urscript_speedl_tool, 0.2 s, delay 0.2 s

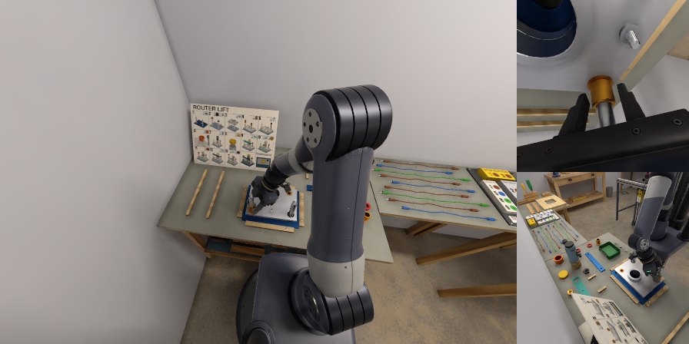R -23 638 323, -48 84 -24, 44 0 -90, 43. Base. Head 9 52. Camera 707, 0 79 62, 100 0 0

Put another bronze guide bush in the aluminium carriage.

speedl(in_tool([0.003, 0.019, -0.229, 0.00, 0.00, 0.00]), a=5)
rq_move(131)
set_base([0.000, 0.000, 0.00])
set_head([0.00, 0.00])
